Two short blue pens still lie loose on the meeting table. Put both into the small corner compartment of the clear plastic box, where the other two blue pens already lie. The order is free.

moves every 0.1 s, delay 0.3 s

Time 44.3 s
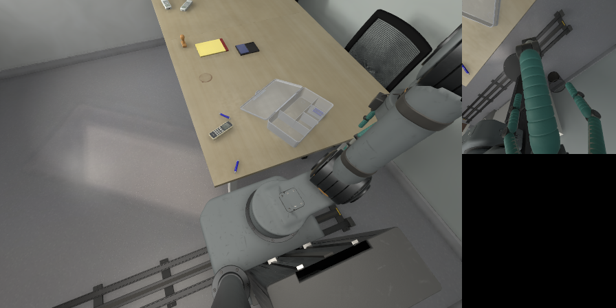C562 R613642337500600501594500535128e576538302

hold
B500495500
B500484500
B500468499
B500455499
B500446499
B500444499
B500448499
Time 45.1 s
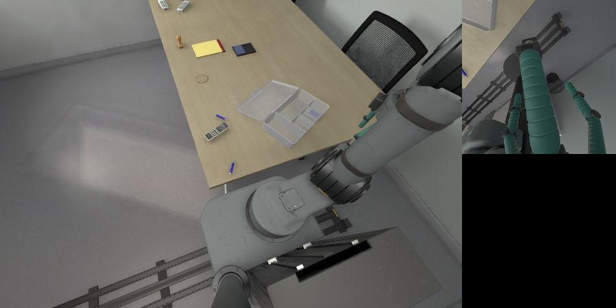C562 R614641337500600501594500535128e576538302

B500457500
B500470500
B500485500
hold
hold
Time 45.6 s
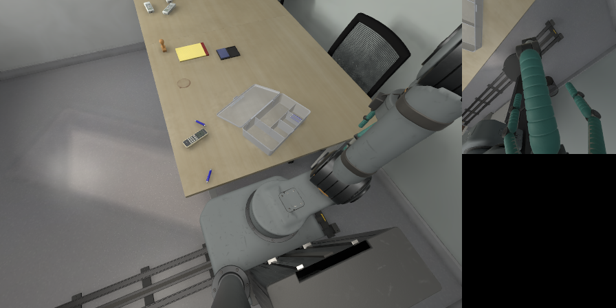C562 R613642337499600500594501535128e575539302

hold
hold
hold
hold
hold
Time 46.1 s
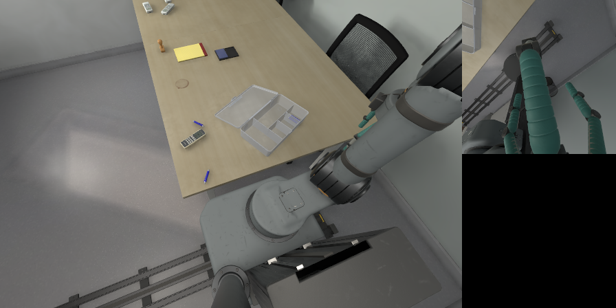C562 R613642337500600501594500535128e576538302

R490504500500501500460
R479509500500502500460
R466513501500504500460
R459515501500505500460
R463513500500504500460
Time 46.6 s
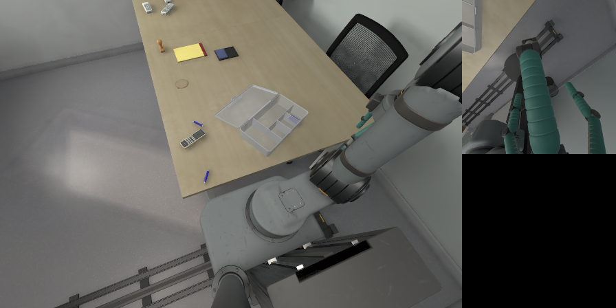C562 R610643337499600501594500534125e575538302

R472510500500503500460
R477509500500502501460
R478509500500502501460e500500495
R478508501500503501467e511500490
R480508500e514501490
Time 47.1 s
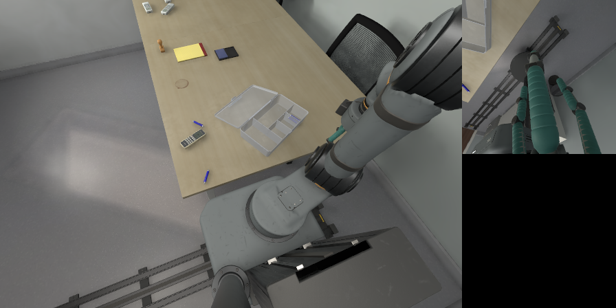C562 R591650337500600501596500527078e564537301

R480508499500502501500e511501494
R479508500500503501500e507501497
R478508501e504501500
R469511501501503501500e501502504
R459515501501505501500e496503510
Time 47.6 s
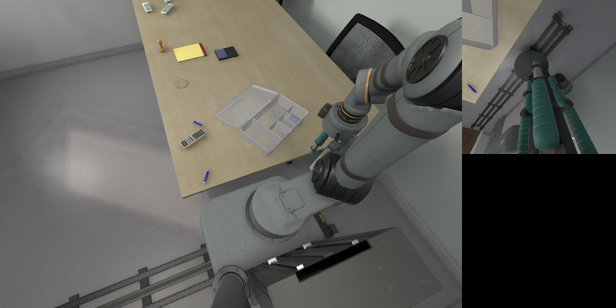C562 R580654337500600500597500523045e568537298

R452518500500506501500e489504518
R450519501500505501500e484505521
R449519501500505501500e477507522
R450519500500506502500
R449519501500506502500
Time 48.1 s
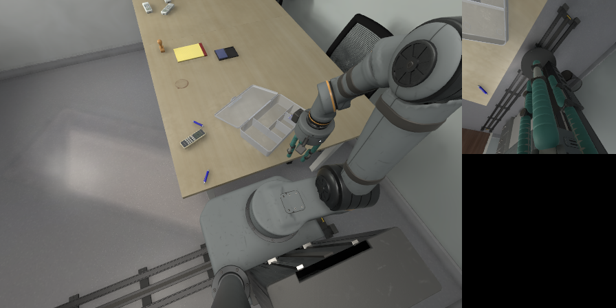C562 R557663337501600500599499514045e564540306

R449519502500505501500
R449519501500505501500
R449518500501506502500
R449518501501506502500
R449519501500505501500
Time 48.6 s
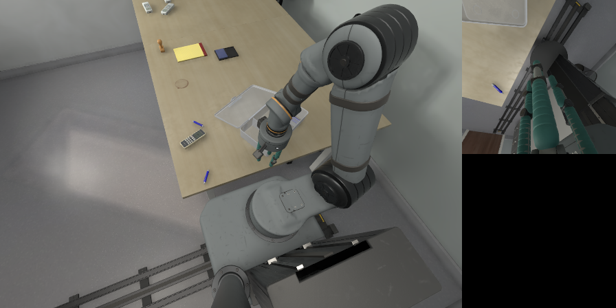C562 R530674337502600500600498503045e545546319

R449520501499505501500e462522508
R450520501500506501500e464521505
R451521501500506502500
R451523502500505502500
R453526502500505501500
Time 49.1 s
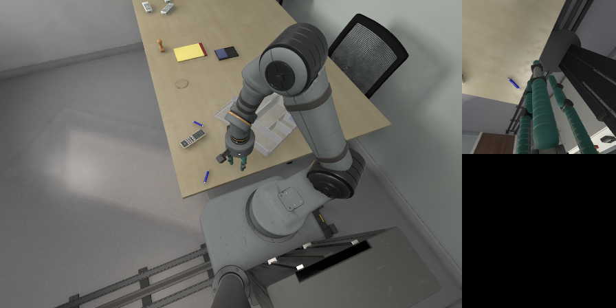C562 R503685337502600500600498492045e523557324

R455529501501506501500
R461533501501505501500
R468535501500504501500
R479531502500504501500
R490524502
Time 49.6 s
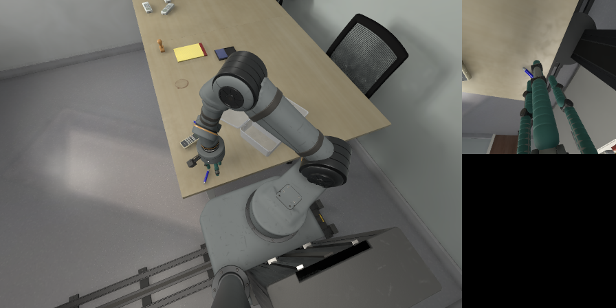C562 R479700337501600500598499482045e502572328

R497514501
hold
hold
hold
hold
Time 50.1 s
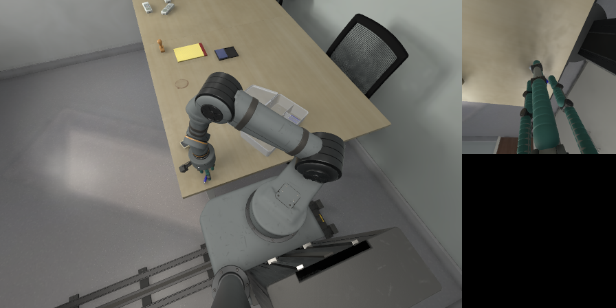C562 R473711337501600500598499478045e494582330

R500501499
R500503497500500501500
R499504496
R499504496
R499504496500501500500
R500504496
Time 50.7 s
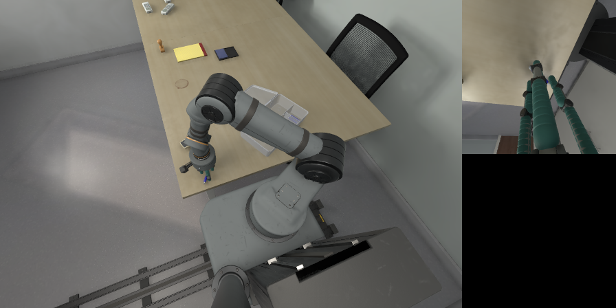C562 R473712336500600500598500478045e494583329

R500504496
R500505497
R499505499
R499505500
R500505500
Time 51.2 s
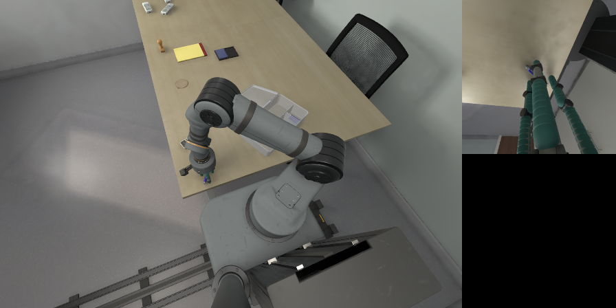C562 R473714334500600500597500478045e493585328

R500505500
R500504500
R500500500
hold
hold
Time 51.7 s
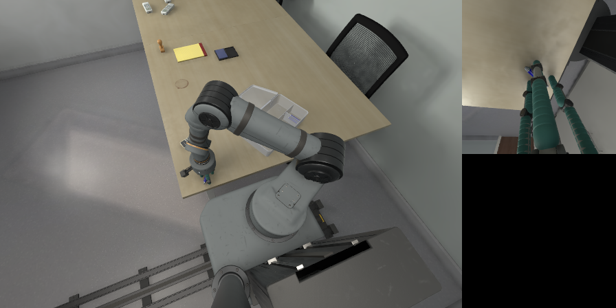C562 R472716334500600500597500478045e492586328

hold
hold
hold
R499500500500500500467
hold
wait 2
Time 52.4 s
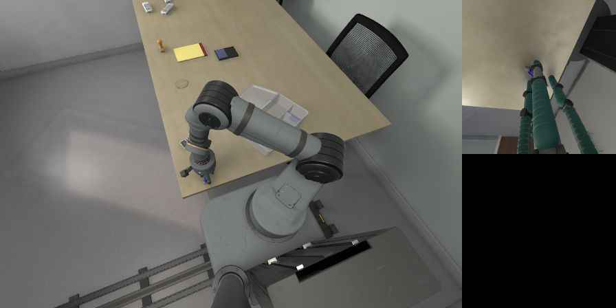C562 R473716334500600500597500478045e493586328

hold
hold
hold
hold
R500500500500500500492
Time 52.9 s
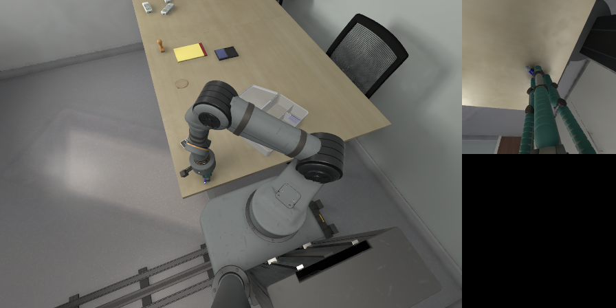C562 R472716334500600500597500478019e492586328

hold
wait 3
R501488501500499500500
R503475502500497500500
R508463505500495500500
R514456510500493500500
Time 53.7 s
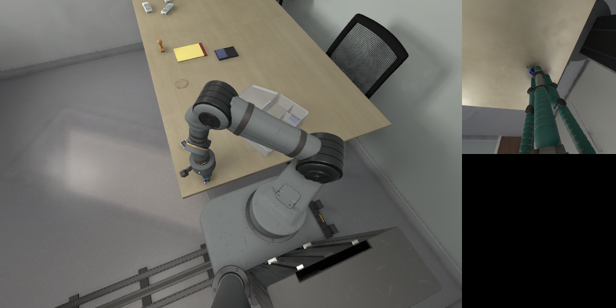C562 R472716334500600500597500478019e492586328

R523457517500491499500
R531464524500490499500
R537473528500489499500
R542480531500489499500
R544488533500489499500
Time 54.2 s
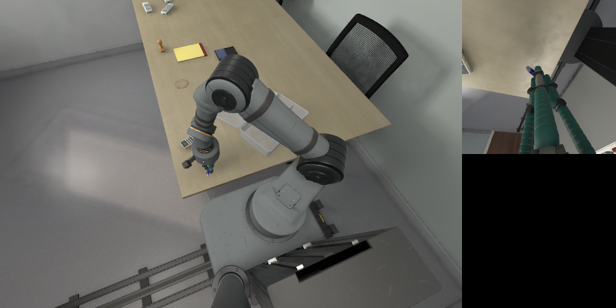C562 R480694340499600500600501491019e507566330

R545493533500489499500
R544497533500489499500e531500517
R544499534500490499500e532502516
R545500534501490499500
R545501534501490499500
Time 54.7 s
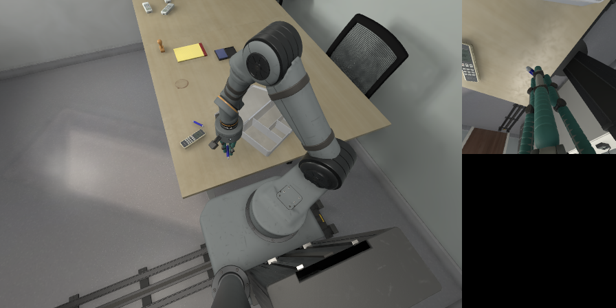C562 R503686357499600500599501511019e526560339

R544500534501490499500
R544500534500490499500
R544500534501489499500
R544500534501489499500
R544500534501490499500
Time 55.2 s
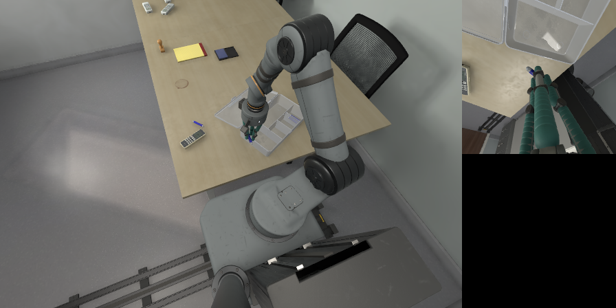C562 R524686374499600500596501528019e539561347

R544500533500490500500
R544500534501490499500
R544500534501490499500
R544501533501490499500
R544502534501489499500e524522514
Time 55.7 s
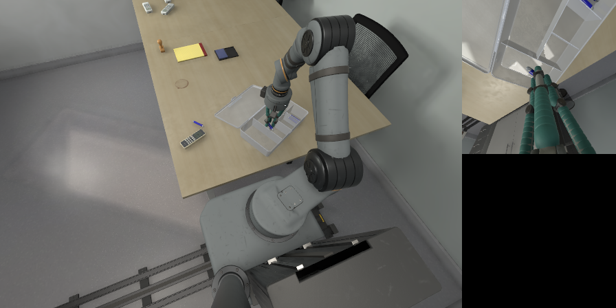C562 R551686395499600499588502548019e558567358

R544504534501490499500
R543506533501490500500
R541511532501490500500
R537515529501491499500
R525517520501494499500
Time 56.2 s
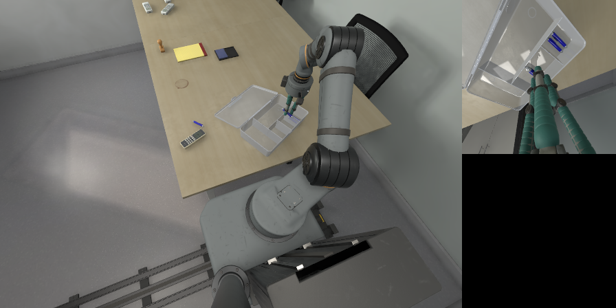C562 R575687414499600499577501564018e571580368

R513517511501497499500
R505511505
hold
hold
hold
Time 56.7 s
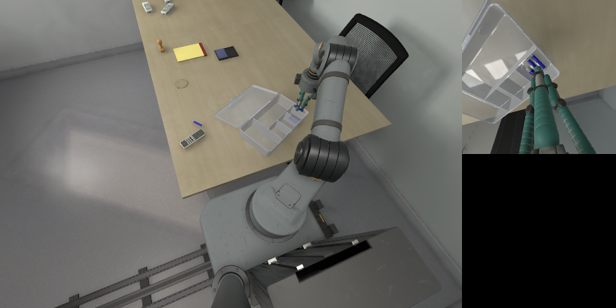C562 R589695424499600499569501572019e576594374

R498503499
R497508498
R498512498500500499500
R499514499
R499516500
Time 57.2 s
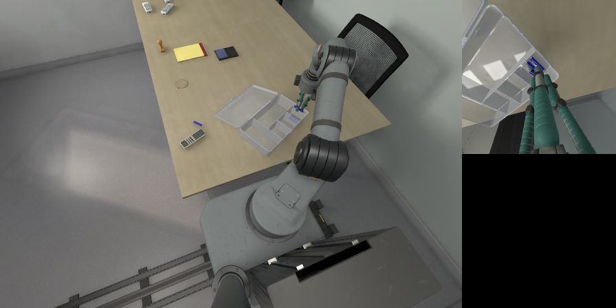C562 R588696424499600500569501572019e576594374

R499517501
R500517500
R500517500
R500514501
R500511501
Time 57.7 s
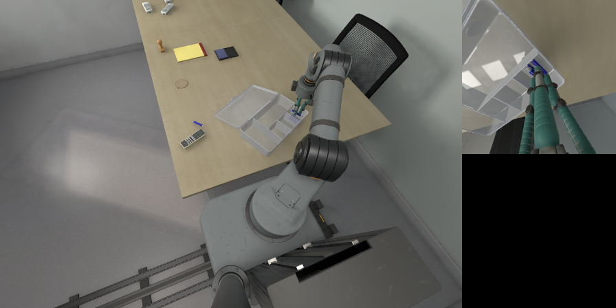C562 R588705424500600500569500572019e576600376

R500509500
R500507499500500500510
R500503500501500500507
hold
R501500500500500500500
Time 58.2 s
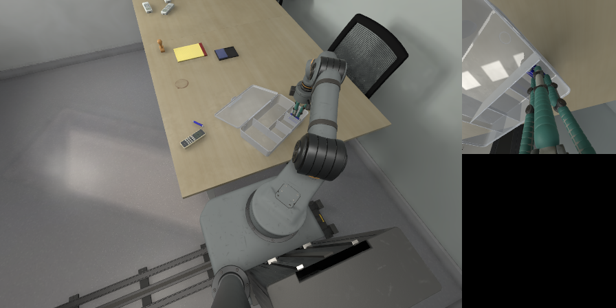C562 R588711424500600500569500572019e576604377

hold
hold
hold
hold
hold
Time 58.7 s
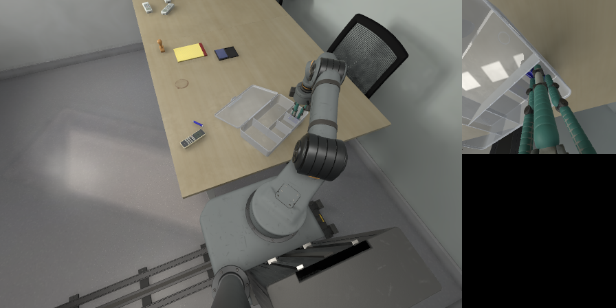C562 R588712424500600500569500572026e576605377

hold
R500489500
R500477500
R499464499
R496456499500500500519e498469492
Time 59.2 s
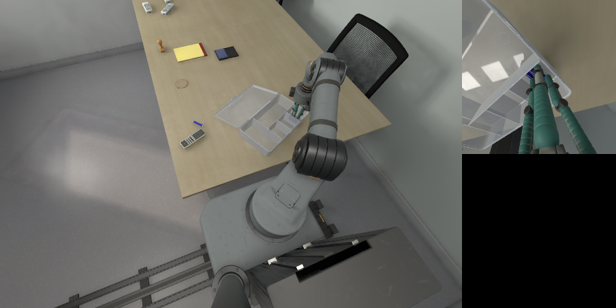C562 R588712424500600500569500572026e576603376

R487453499500499500500
R476457498
R463469498499498500500
R453483498
R448493497499497500500
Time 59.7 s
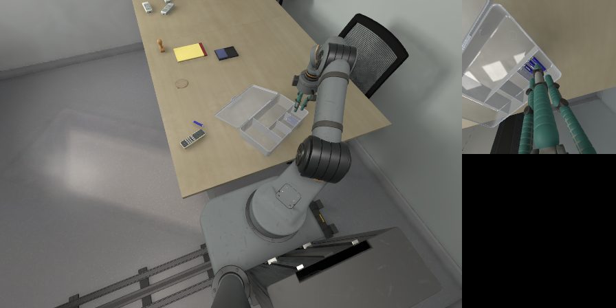C562 R584690424500600501568499573033e572585372

R447498497
R447500497499498501500
R447500497500497501500e471498501
R447501497500497500500e470499498
R448500496500498500500
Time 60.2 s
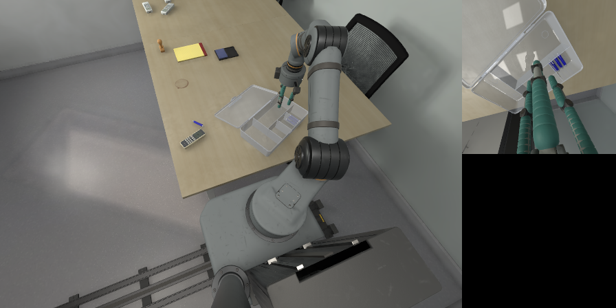C562 R561683422501600501566499575045e560578371

R447500497500497501500
R447500498500497501500
R447500497
R448500497500498500500
R448500497500497500500
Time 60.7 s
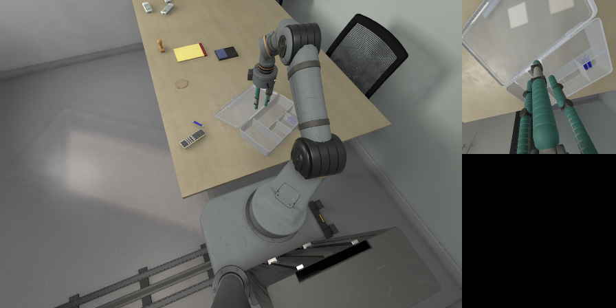C562 R532683420500600500562499578045e543577371

R447500497500497500500
R447501497500498501500
R448501498500498501500
R449503497500497500500e467512499
R448506497500497500500e466517500
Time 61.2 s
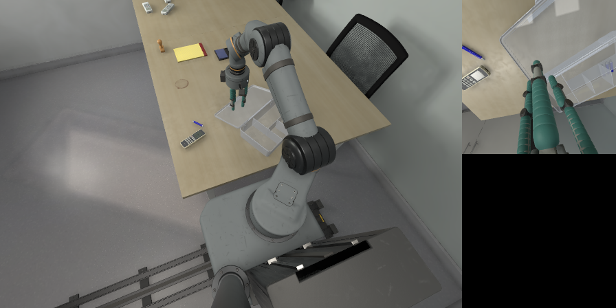C562 R500683417501600500558499582045e520579372

R448511497500497500500
R451517498501497501500
R455526498501497501500
R462532498
R471538499500498500500
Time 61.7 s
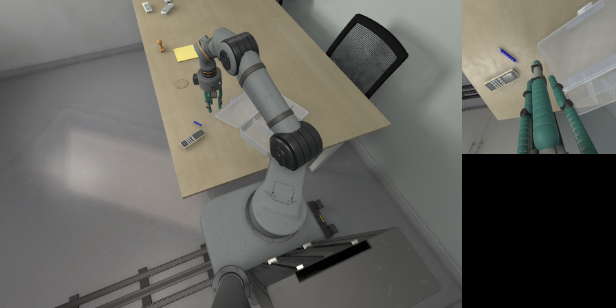C562 R472687415501600499554500584045e500588373

R481541500
R491535501501498501500
R498524501
R500511501
R500503501
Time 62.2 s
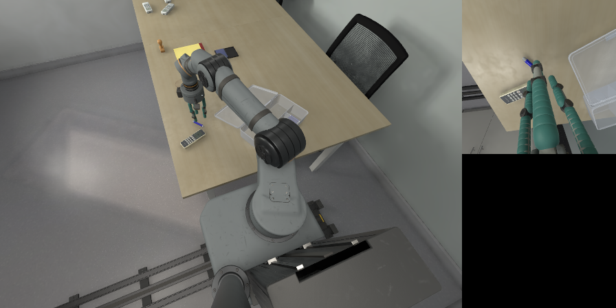C562 R456706414501600499551500586045e488605374

hold
hold
R500501500
R499503499500499500500
R498504499500498500500
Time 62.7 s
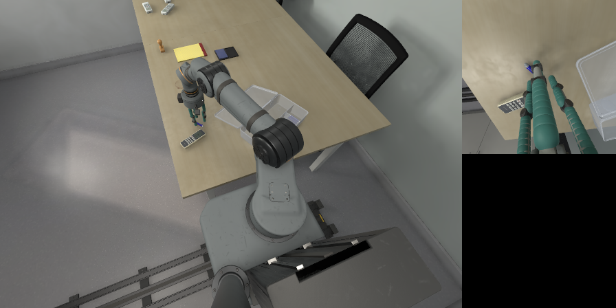C562 R455711414500600500550500587045e487608374

R498505500500497500500
R499505500500497500500
R499505500500498500500
R499505500
R500505500
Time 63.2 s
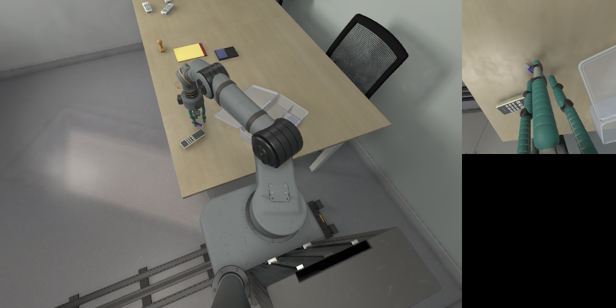C562 R455713414500600500546500589045e486609374

R500505500
R500505500
R500505500
R500505500
R500500500
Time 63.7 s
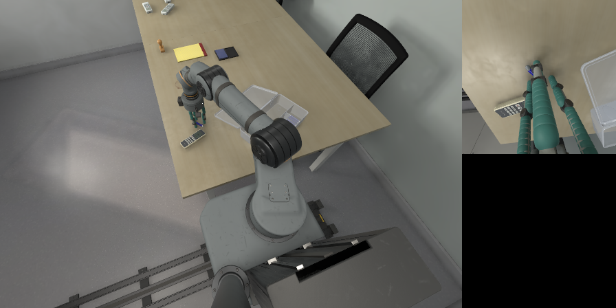C562 R454716414500600500546500589045e486612374

hold
hold
hold
hold
hold
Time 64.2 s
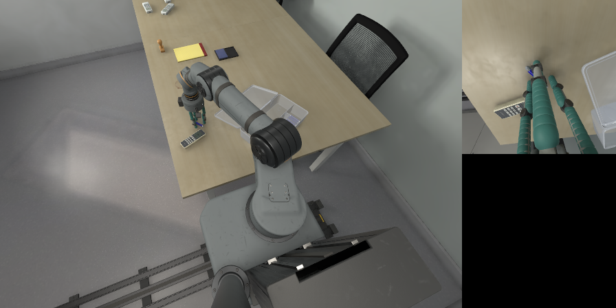C562 R454716414500600500546500589045e486612374

R500500500500500500467
hold
hold
hold
hold
hold
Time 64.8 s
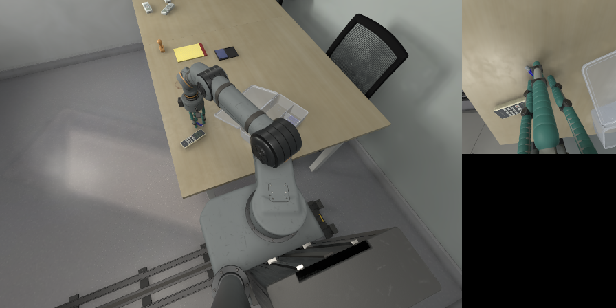C562 R454716414500600500546500589036e486612374

hold
hold
hold
hold
R501488500
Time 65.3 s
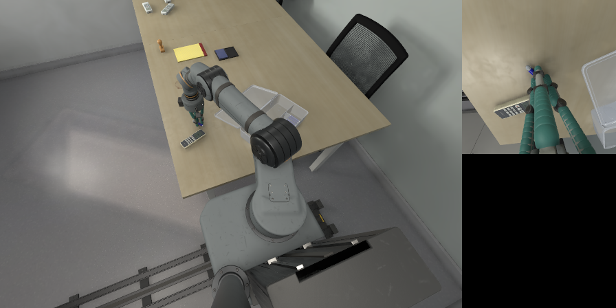C562 R454716414500600500546500589019e486612374

R503475501
R509463501500502500500
R517456500
R529457501499503500500
R539463501499503500500
R546472502499503500500
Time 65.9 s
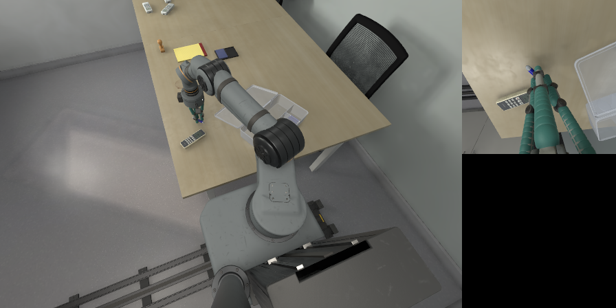C562 R456706414500600501547499588019e489603374

R551479502499504499500
R554487503499504499500e538483499
R555493503499503499500e539488498
R555497503499503500500e538492500
R555499503499503500500
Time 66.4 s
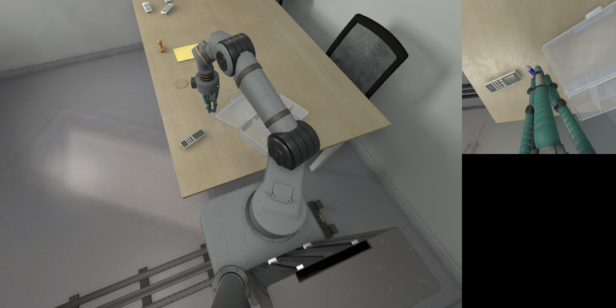C562 R480687416500600501553499585019e510583372

R556500503499503500500
R555500503500503499500
R555500503500503499500
R555500503500503500500
R555500503500503500500
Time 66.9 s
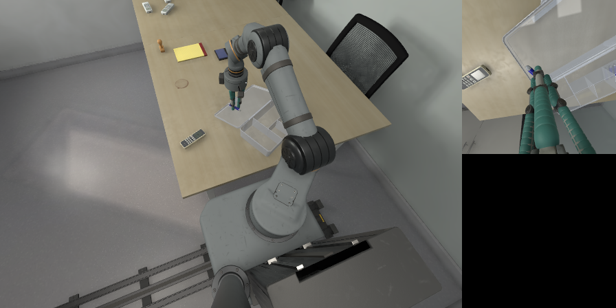C562 R507686418499600500557500582019e527579372

R555500503500503499500
R555500503500503499500
R555501503500503500500e535505499
R555501503500503500500e535508498
R555502503500503500500
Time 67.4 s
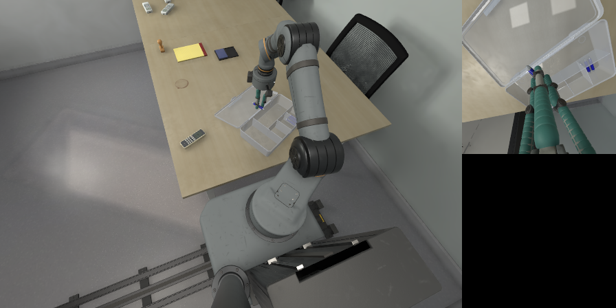C562 R540686420500600500562500579019e549577372

R555504503500503499500
R554506504500503499500
R551511503500503499500
R545515503501503500500
R531517502
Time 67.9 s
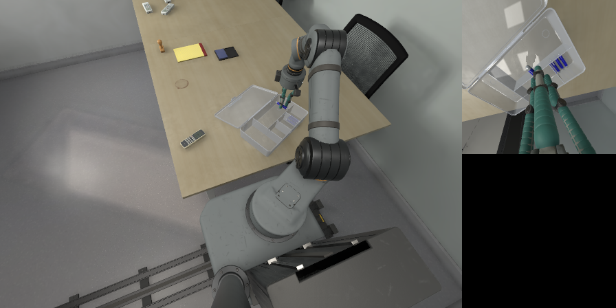C562 R571687422500600500566500575019e568583372

R517516501
R506510501
R501503501500500499500
hold
R500500500500501500490
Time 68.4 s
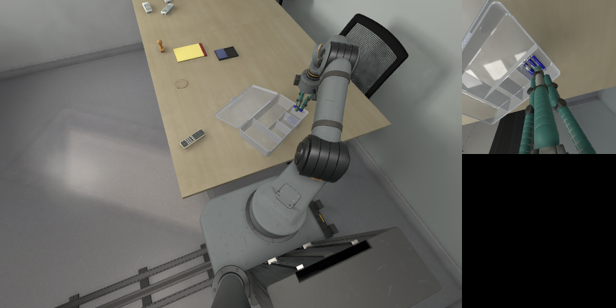C562 R589695423499600500568500573019e576592373

hold
R500501500
R500505499
R500510499
R500516499
